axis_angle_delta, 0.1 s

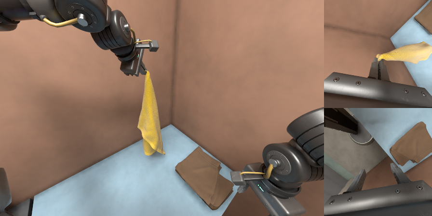R 350 -182 1228, 0 0 -100, 90 44 0, 71. L 585 246 1522, 77 1 -64, -64 -1 -77, 4. Base. Head 17 32. Camera 136 27 1646, 81 25 -52, 30 -96 0

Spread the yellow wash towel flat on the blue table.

right position: 0.0 0.0 0.0
left position: 0.0 0.0 0.0; gripper: 0.6
base: 0.0 0.0 0.0
